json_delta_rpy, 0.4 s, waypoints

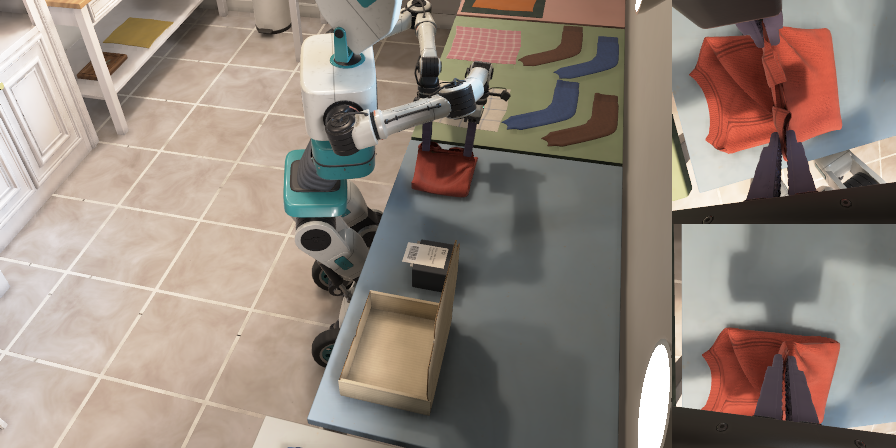R 433 -14 87, -13 -26 -96, -29 -91 29, 5. L 307 28 88, -5 -28 -96, -31 -91 28, 8. Base. Camera 64 -1725 1452, -3 72 -69, 100 -2 -7

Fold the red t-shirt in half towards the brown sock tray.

{"right": {"position": {"x": 7.3, "y": 21.6, "z": -22.9}, "rotation": {"roll": -2.5, "pitch": 0.8, "yaw": -0.1}, "grip": 0.02}, "left": {"position": {"x": 8.1, "y": 21.0, "z": -23.4}, "rotation": {"roll": -2.8, "pitch": 1.2, "yaw": -0.1}, "grip": 0.07}}
